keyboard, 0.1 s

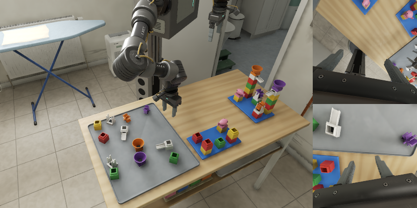R 72 825 838, 0 100 0, -71 0 70, 54. L 315 542 1139, 0 100 0, -53 0 -85, 110. Base. Camera 953, 0 68 74, 100 -1 0

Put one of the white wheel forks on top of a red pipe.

R> a25 f2 w2 q2
